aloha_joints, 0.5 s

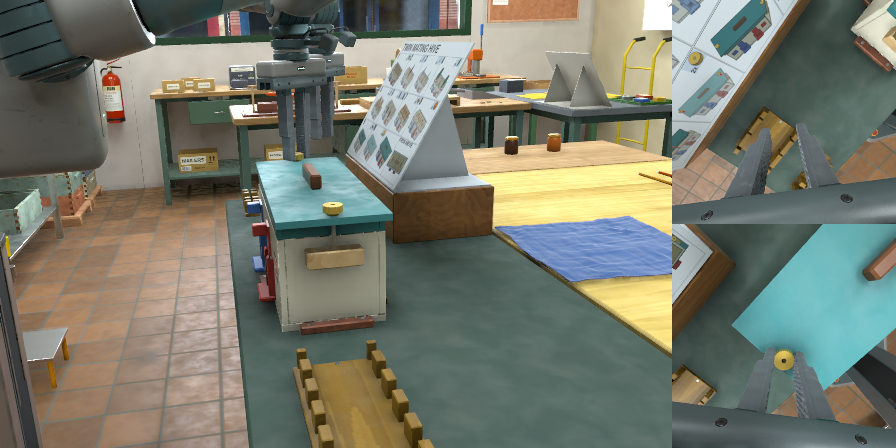R joints 106 13 -102 116 -80 76 165, 457 25 184, 0 0 -100, -90 -44 0, 24. L joints 108 42 -109 109 -80 79 11, 574 217 187, 0 0 -100, -81 -59 0, 33. Torso joints 756. Base. Camera 131 -1086 393, 32 90 -29, 94 -35 -3
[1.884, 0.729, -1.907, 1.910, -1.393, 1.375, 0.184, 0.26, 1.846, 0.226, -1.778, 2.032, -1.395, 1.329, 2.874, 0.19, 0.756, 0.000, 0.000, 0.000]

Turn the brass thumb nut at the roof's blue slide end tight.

[1.885, 0.730, -1.907, 1.912, -1.393, 1.375, 0.184, 0.26, 1.844, 0.224, -1.780, 2.030, -1.395, 1.330, 2.870, 0.31, 0.756, 0.000, 0.000, 0.000]
